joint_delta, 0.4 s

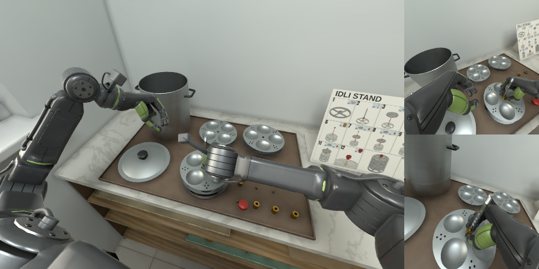R joints 75 1 -91 98 -145 80 -70, 439 169 961, 1 35 -94, 100 -4 0, 10, tips 15 35 124, 24 59 125, 6 59 125, -10 42 56, -22 42 51. L joints 15 59 16 119 81 -85 36, 422 316 1099, 1 -50 -87, -100 0 -1, 12, tips 15 -33 124, 24 -60 125, 7 -60 125, -10 -40 66, -22 -39 59. Torso joints 463. Base. Camera 99 36 1438, 67 29 -68, 40 -92 0

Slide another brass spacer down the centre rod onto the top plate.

R494501494498493494503503t500497500i500502500m500502500r500499501l500500500 L500500500500500500500501t500500500i500500500m500500500r500500499l500500500 B500500500
